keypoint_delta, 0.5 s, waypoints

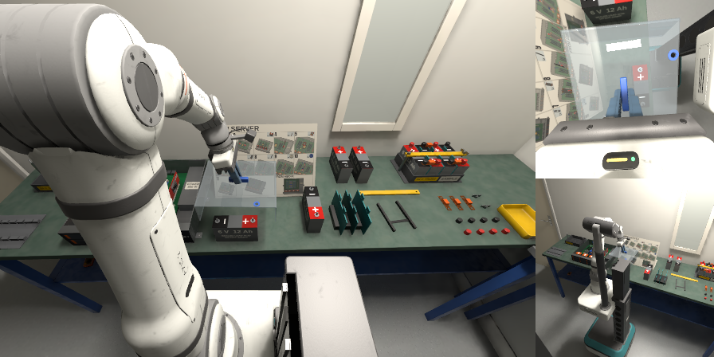R -92 486 476, 24 97 -1, -2 0 -100, 11. Base. Head -90 46. Camera 737, 0 72 70, 100 0 0

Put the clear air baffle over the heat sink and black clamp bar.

R303500558500499497501500506 B500500500
